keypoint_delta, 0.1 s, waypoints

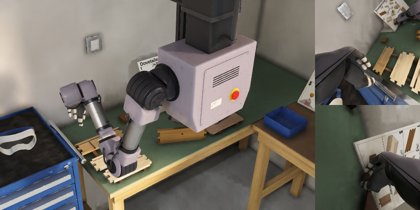R 86 1260 1866, 31 80 52, -72 -15 67, 27, tips 15 26 125, 22 68 125, 5 68 126, -11 40 66, -27 37 59. L -316 1007 1405, 0 100 0, 9 0 -100, 35, tips 15 -22 124, 23 -72 125, 5 -72 125, -13 -71 122, -33 -72 110. Base. Camera 1281, 0 55 83, 100 -1 0

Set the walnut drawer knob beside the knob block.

R498501501490497509512503488t500502499i500497500m500497500r500500500l499500499 L499499500501500505501500496t500500500i500501500r500499500l500500500 B500500500
